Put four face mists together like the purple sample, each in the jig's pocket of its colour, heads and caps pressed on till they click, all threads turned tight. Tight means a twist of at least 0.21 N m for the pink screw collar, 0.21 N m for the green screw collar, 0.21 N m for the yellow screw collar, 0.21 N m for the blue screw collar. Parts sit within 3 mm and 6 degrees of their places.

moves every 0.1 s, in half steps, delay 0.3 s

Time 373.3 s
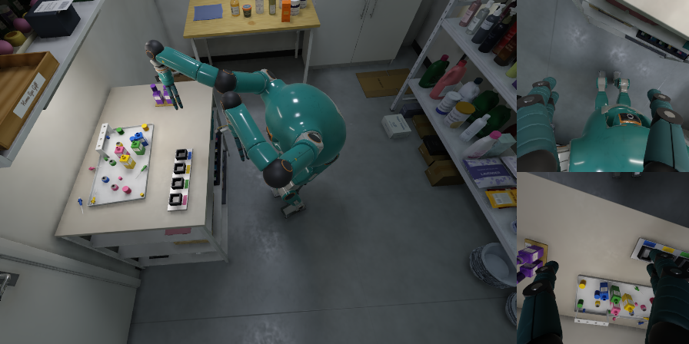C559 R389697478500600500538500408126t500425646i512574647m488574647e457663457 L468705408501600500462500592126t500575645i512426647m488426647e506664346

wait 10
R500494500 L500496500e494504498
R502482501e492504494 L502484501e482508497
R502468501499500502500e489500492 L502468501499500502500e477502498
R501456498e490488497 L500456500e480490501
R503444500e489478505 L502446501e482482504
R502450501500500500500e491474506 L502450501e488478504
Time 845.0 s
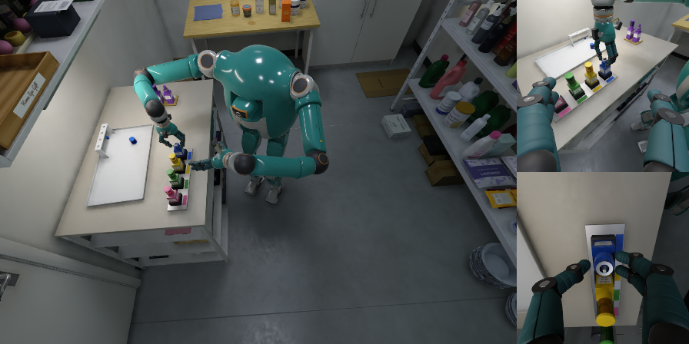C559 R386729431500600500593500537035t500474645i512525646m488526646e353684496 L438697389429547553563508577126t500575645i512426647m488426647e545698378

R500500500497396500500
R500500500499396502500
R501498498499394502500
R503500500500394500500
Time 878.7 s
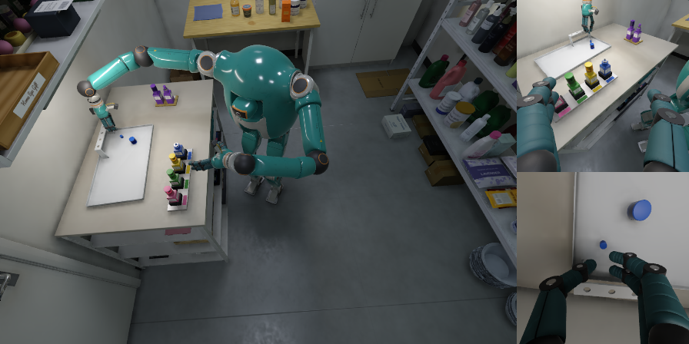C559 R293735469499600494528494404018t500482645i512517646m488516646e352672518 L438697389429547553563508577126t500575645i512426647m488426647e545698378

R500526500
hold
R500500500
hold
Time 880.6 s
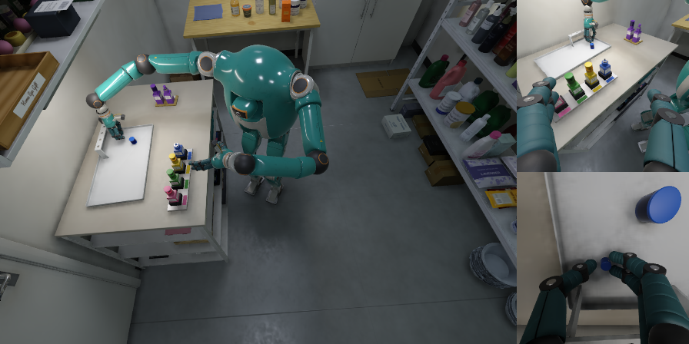C559 R295751470501600495523495403015t500484645i512516646m488515646e352679517 L438697389429547553563508577126t500575645i512426647m488426647e545698378

Rt500499500i500496500m500501500
Rt500499500i500496500m500501500
Ri500499500
Rt500504499i500499499m500497499
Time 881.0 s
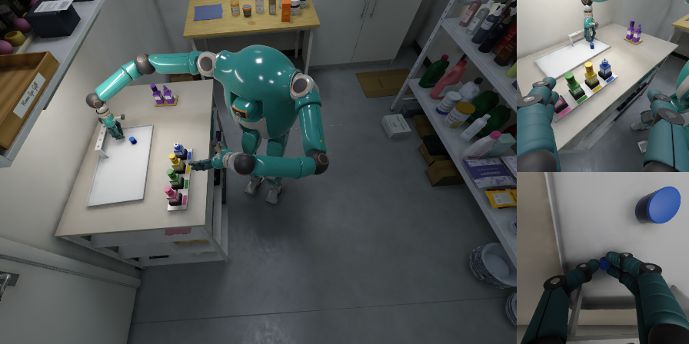C559 R295751470502600495523495403008t500487646i512511646m488512647e352679517 L438697389429547553563508577126t500575645i512426647m488426647e545698378

Rt500505499m500496499
hold
Rt500503499
hold
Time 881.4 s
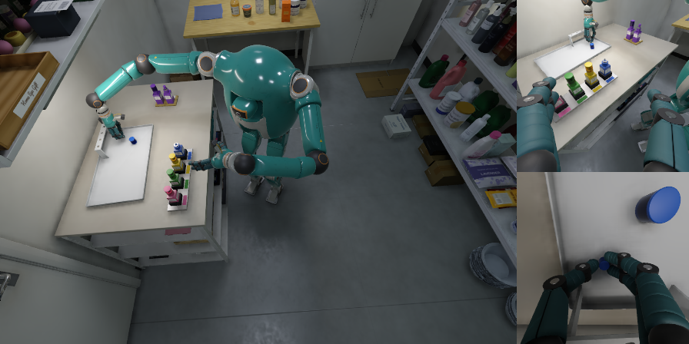C559 R295751470502600495523495403007t500487645i512510646m488513646e352679517 L438697389429547553563508577126t500575645i512426647m488426647e545698378

R500496500
R503478500
R508456496500498500500
R528444488500486500500
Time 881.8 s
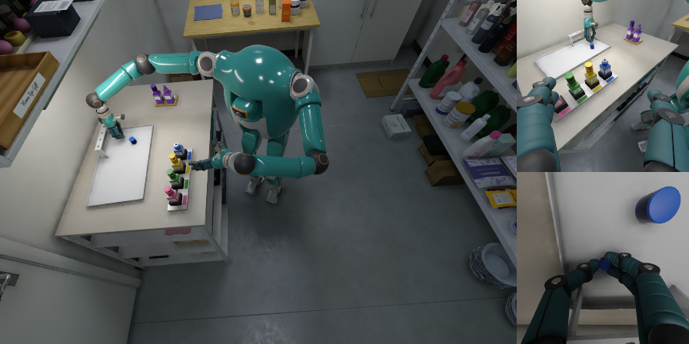C559 R295751470502600495523495403007t500488645i512510646m488512647e352679517 L438697389429547553563508577126t500575645i512426647m488426647e545698378

R549444479503470500500
R572454470503454500500e505458521
R592466460501440498500
R607472456501426498500
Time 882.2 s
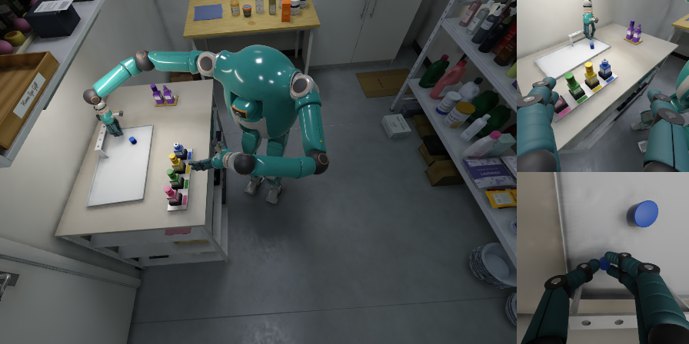C559 R301740467502600496534496406007t500488645i512510646m488512647e353672521 L438697389429547553563508577126t500575645i512426647m488426647e545698378

R612474452501418496500 L497500500
R610474453501414496500i500498500 L479502505
R608474454499412494500t500503499 L454506509498500499500
R606476455500412493500 L428508515
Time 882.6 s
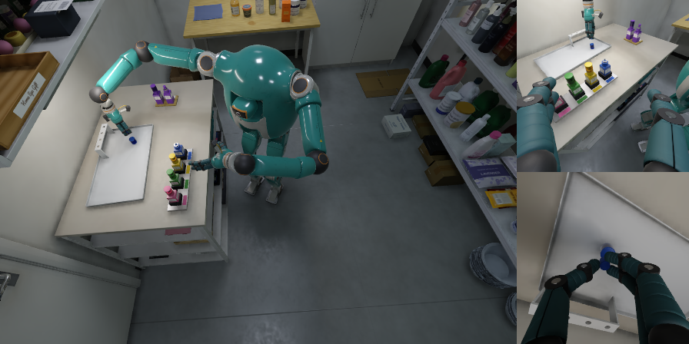C559 R323733458504600499577496437007t500488645i512510646m488512647e354666525 L438697389429547553563508577126t500575645i512426647m488426647e545698378

R606476455499412492500i500498499 L408512518497500500500
R607476453499410492500e493510458 L397516525496500499500
R608474454496412492500 L393518530496500499500
R614472453496414492500 L393524537
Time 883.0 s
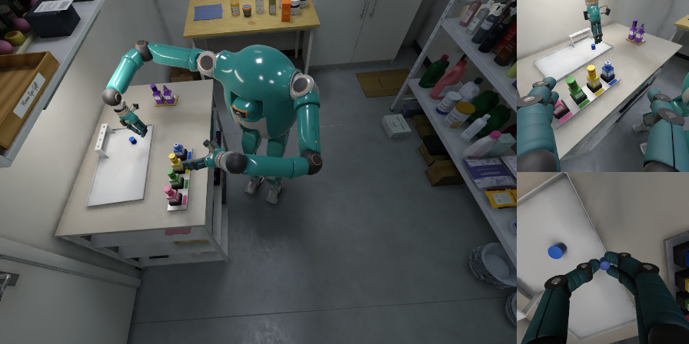C559 R344728450507600502599493491007t500488645i512510646m488512647e353667521 L426699392430548553563508577126t500575645i512426647m488426647e532697377

R611476454497420490500 L398532543
R602476457497432490500 L409532546498498499500
R590478463496446492500 L422530545
R570484471496462495500 L442526537
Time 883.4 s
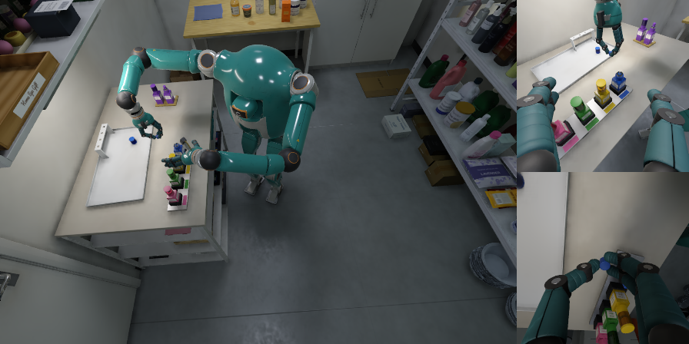C559 R368723440510599506583489554006t500488645i512510646m488512647e352671508 L403704399430549552564510576126t500575645i512426647m488426647e511696382

R548490480498478496500 L461520527499500502500
R524494490500490497500 L482510512
R507498497 L495504504
hold
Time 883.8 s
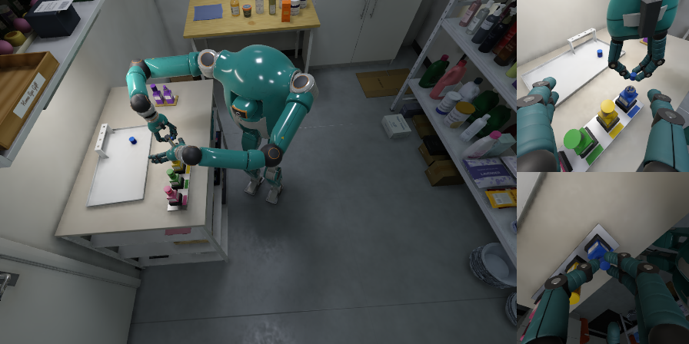C559 R386719432512599508557487581006t500488645i512510646m488512647e353675496 L387710408430550552564510576126t500575645i512426647m488426647e499697388

L502500501
hold
hold
hold
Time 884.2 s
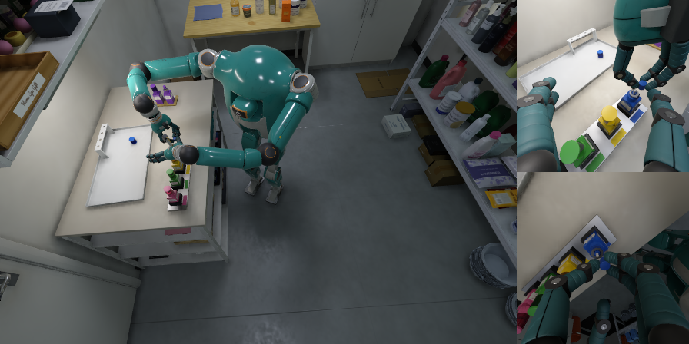C559 R387718432512599508555486582006t500488645i512510646m488512647e353675495 L386711408430550552564511576126t500575645i512426647m488426647e499697388

R497506498499500504500
R493512493497500510500
R493514493497500510500
R496512495498500506500
R498508499
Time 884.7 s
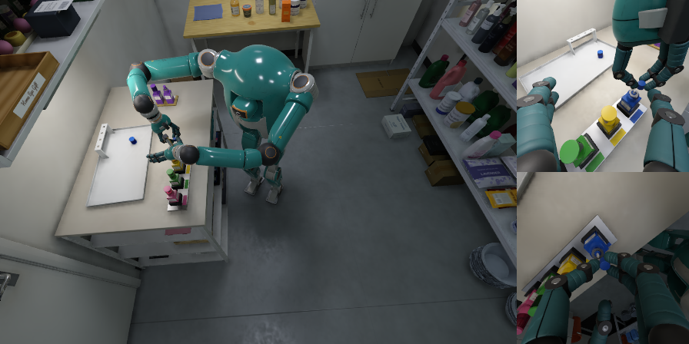C559 R387720431509599507556489582006t500488645i512510646m488512647e353675494 L386710408430550551564511576126t500575645i512426647m488426647e499697388

hold
hold
hold
hold
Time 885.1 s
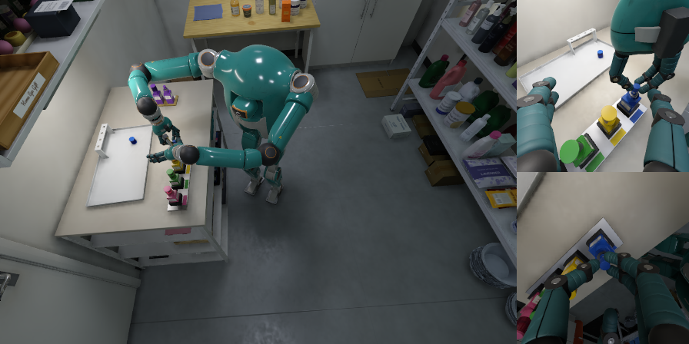C559 R386721431506600506556491582006t500488645i512510646m488512647e353676494 L386710408430550551564511576126t500575645i512426647m488426647e499697388

R500502500 L487510508
R500504500 L474520516
R500506500 L467524523
R500506500 L465524522
L468522521
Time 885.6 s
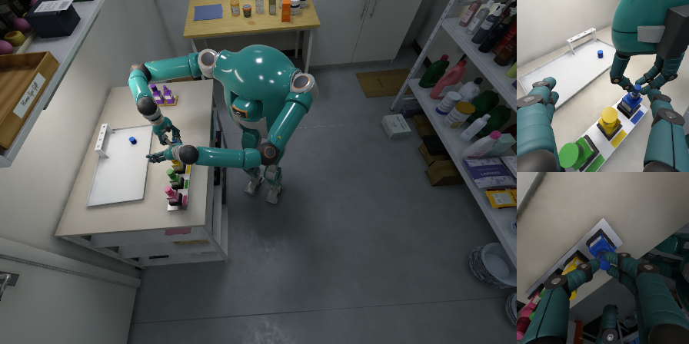C559 R386722431506600506556491582006t500488645i512510646m488512647e353676494 L384713410430550552564510576126t500575645i512426647m488426647e497697390

L473516520
Ri500500501m500496499 L484508513
hold
hold
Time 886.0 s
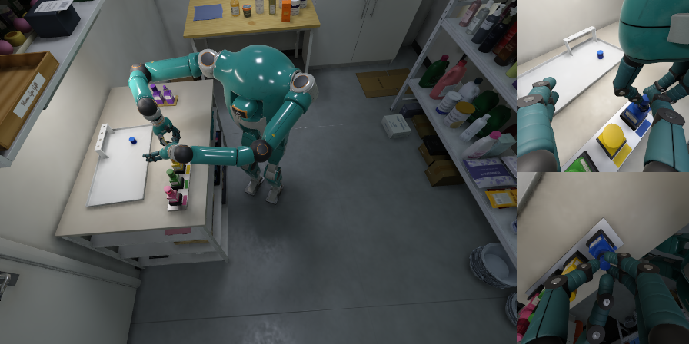C559 R386722430506600506556491582006t500488645i512510646m488512647e353676494 L377717415430550552564511576126t500575645i512426647m488426647e490698395

Rt500504499i500498499
hold
hold
L504506498
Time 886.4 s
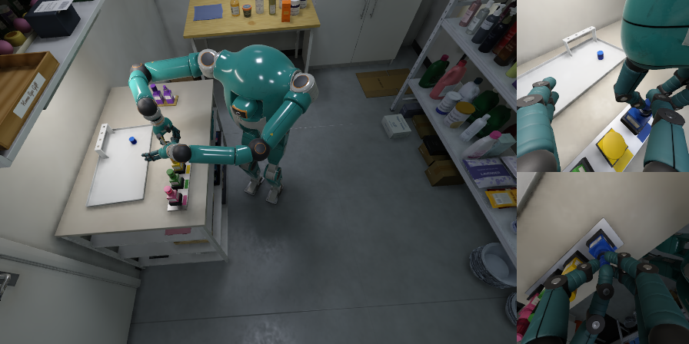C559 R386722430506600506556491582006t500488645i512510647m488512647e353676494 L376717415430550551564511576126t500575645i512426647m488426647e490698395

L506510495
L506512495
L501512498
L500514500
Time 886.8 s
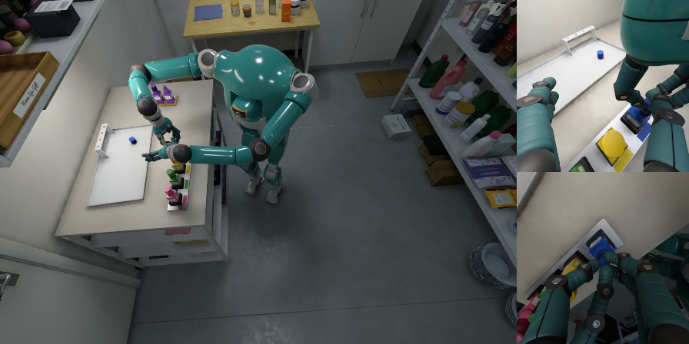C559 R386722430506600506556491582006t500488646i512510646m488512647e353676494 L377719414430550551564511576126t500575645i512426647m488426647e491699395

R499504502 L499514502
R500506500 L500516500
L500520500t500499501
R500506500 L500524497
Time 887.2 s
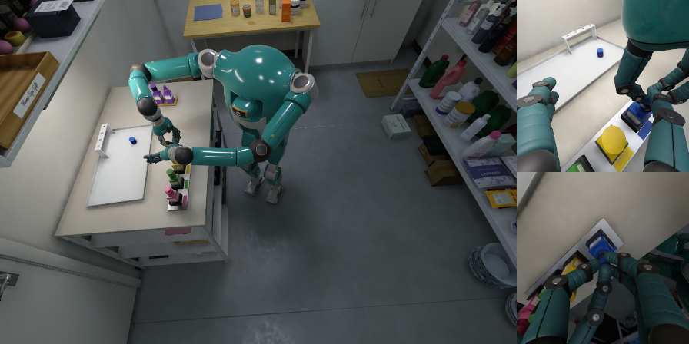C559 R386723431506600506556491582006t500489645i512510646m488513647e353676494 L377721415430549552564510576126t500576645i512426647m488426647e491700395

R498506499 L500526497
R498504499 L498528499
R498504499 L498530499t500497501
Rt500502499 L498524499
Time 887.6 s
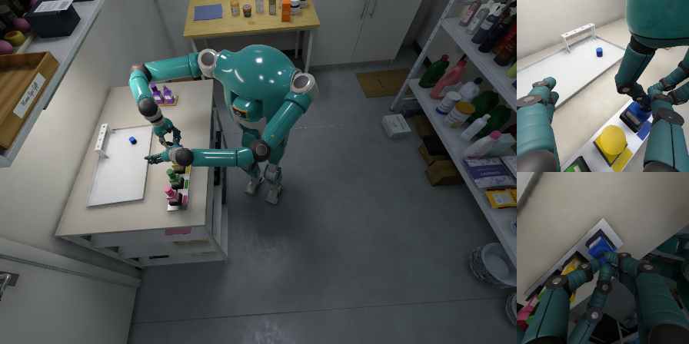C559 R386724431506600506556491582006t500489645i512510647m488513647e353676494 L377722414430549553564508577126t500576645i512426647m488426647e491701396

hold
Lt500497502
Rt500503499m500495498 Lt500497502
Rm500494498 Lt500496502
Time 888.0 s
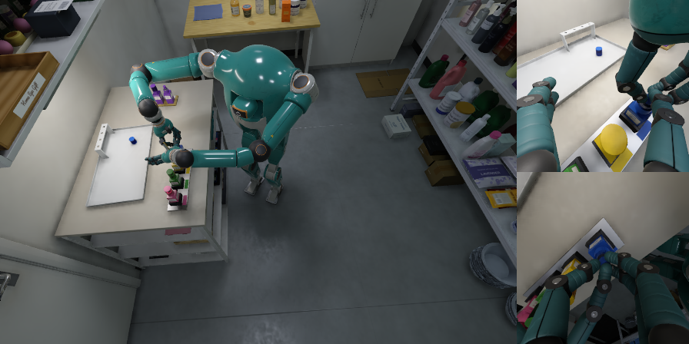C559 R386724431506600506556491582007t500488645i512510646m488513647e353677494 L377723414431548554564506577126t500576645i512426647m488426647e490702396

hold
hold
hold
R496498499
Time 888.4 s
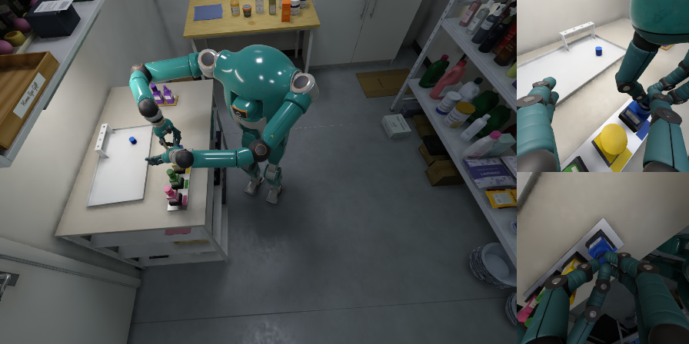C559 R386724431506600506556491582006t500488645i512510646m488512647e353677494 L377723414431548554564506577126t500576646i512426647m488426647e490702396

Lt500496501
hold
L498522499
Rt500501500i500499500m500497499 L498512499
Rt500501500i500500501m500499500 L501492498
Rt500499500i500502500m500502500 L509474494
R500500500t500497500i500503500m500503500 L523464482
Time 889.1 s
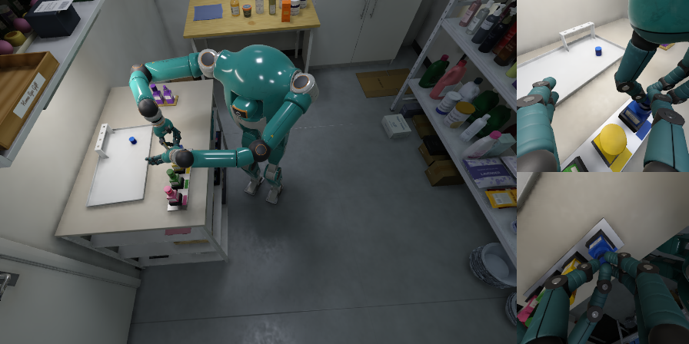C559 R386724431506600506556491582007t500488646i512510647m488513648e353677494 L377723415431549553564506577126t500574646i512426647m488426647e490702396

Rt500496500i500505500m500504500 L544460470t500502500
Rt500492500i500509500m500508500 L564458455t500503499
Rt500491500i500510500m500508499 L578460442
L587466436
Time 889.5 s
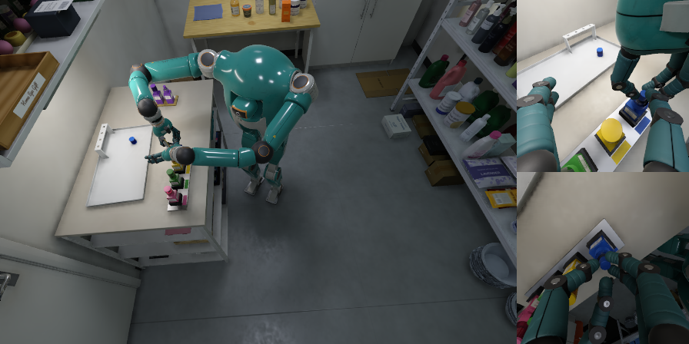C559 R386724431506600506556491582012t500485646i512513647m488516648e353677494 L383716411430550551564510576126t500573646i512426647m488426647e496699391

L590470436
Rm500501500 L591470434
L588470435
L589472433
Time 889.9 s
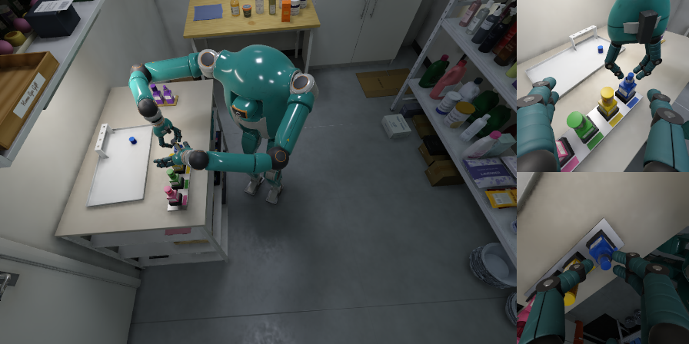C559 R386724431506600506556491582030t500476646i512522647m488523647e353677494 L403707396430550551563511577126t500575645i512426647m488426647e512698382

L588472435
L590472436
L590472436
L586474438
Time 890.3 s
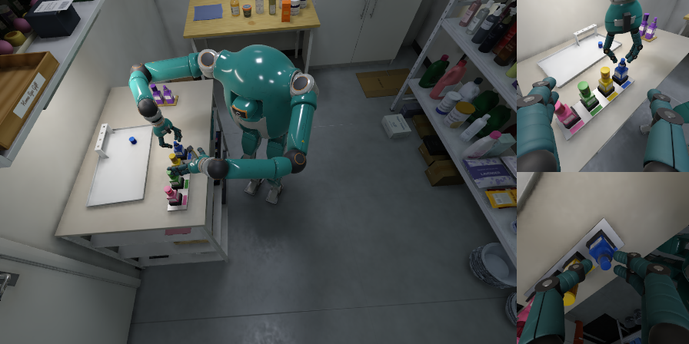C559 R386724431506600506556491582030t500476646i512523647m488523647e353677494 L423701382430550551564511576126t500575645i512426647m488426647e528696378

L574476444
L557482457
L536490474
L514496488
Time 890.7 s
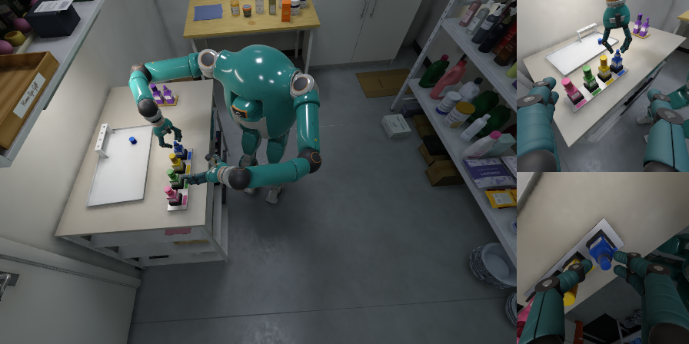C559 R386724431506600506556491582030t500476646i512523647m488523647e353677494 L441695369430550551564510576126t500575645i512426647m488426647e540693376

hold
hold
L499502502
hold
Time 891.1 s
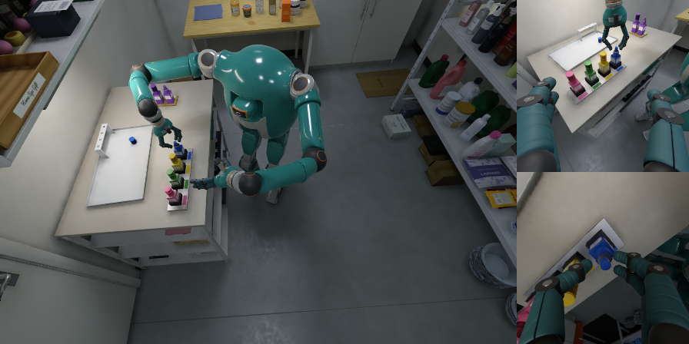C559 R386724431506600506556491582030t500476646i512523647m488523647e353677494 L444694367430550551564510576126t500575645i512426647m488426647e542692376

hold
R502502501 L500502500
hold
R500502500
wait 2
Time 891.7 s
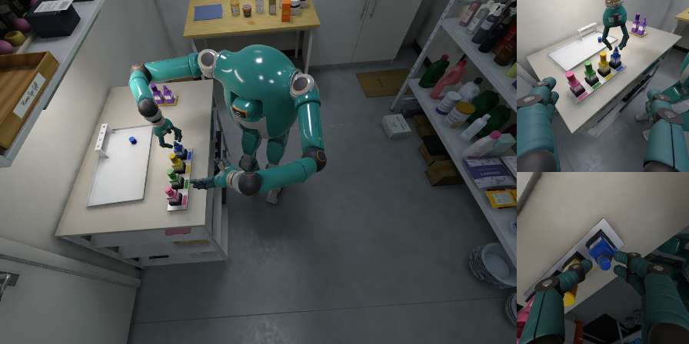C559 R386724431506600506556491582030t500476646i512523647m488523647e353677494 L444694367430550551564510576126t500575645i512426647m488426647e542692376

R490494507t500498500i500502500m500502500
R476490520
R457498536499500502500
R440510550e495474573
R423520560499502502500e499464588
R411526567498502503500e506464592
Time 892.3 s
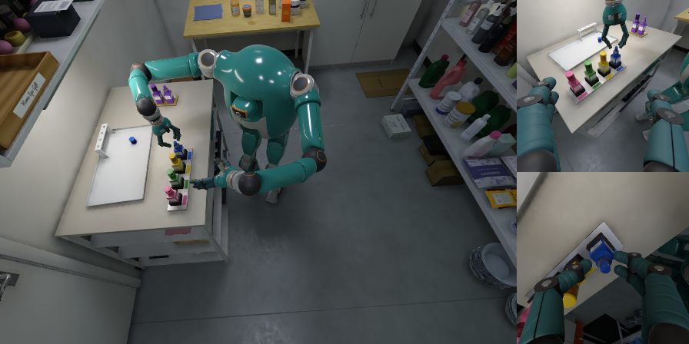C559 R382723433506600506556492582033t500475646i512524647m488525647e352675501 L444694367430550552564510576126t500575645i512426647m488426647e542692376

R400530564497502505500
R394528552497502505500
R388528543498502503500
R386528532498502503500
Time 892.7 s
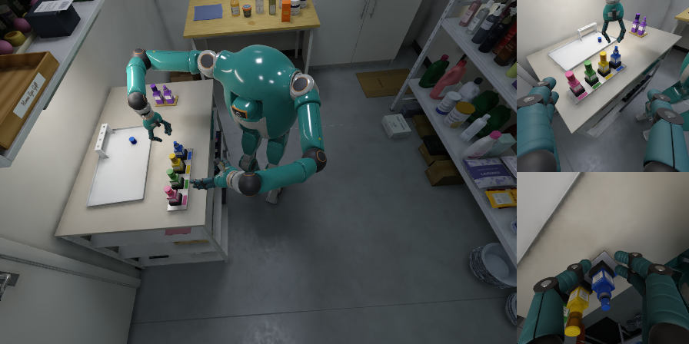C559 R362728448504600504557494582034t500474646i512525647m488525647e353667520 L444694367430550551564510576126t500575645i512426647m488426647e542692376

R384530525497502505500
R385530521497502505500
R395526516497502505500
R408522508
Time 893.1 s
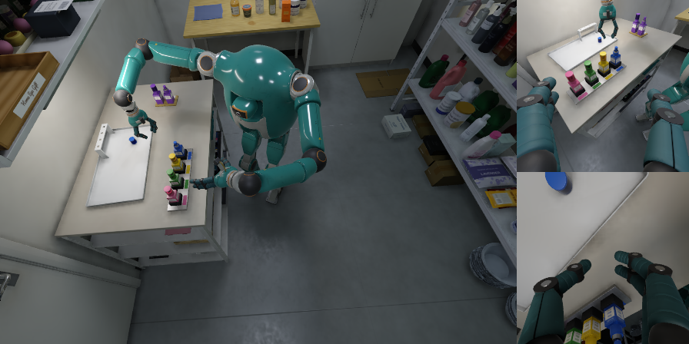C559 R337734456502600502559497581034t500474646i512525647m488525647e354666526 L444694367430550551564510576126t500575645i512426647m488426647e542692376

R430516505
R454512502500500503500
R477506501
hold
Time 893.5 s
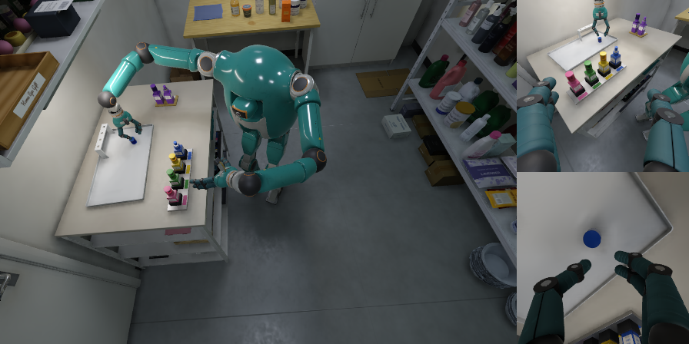C559 R319739458501600501559499580034t500474646i512525647m488525647e353671522 L444694367430550551564510576126t500575645i512426647m488426647e542692376

hold
hold
hold
R499516502497500500500
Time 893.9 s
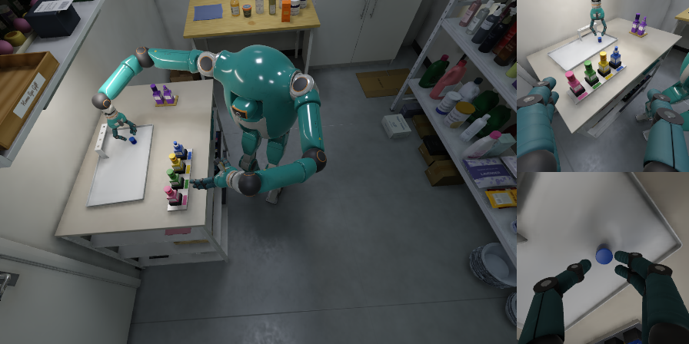C559 R314740458500600501559499580034t500474646i512525647m488525647e353672521 L444694367430550551564510576126t500575645i512426647m488426647e542692376

R499532502
R499536502
R500530500e497508493
R501518498e500502497
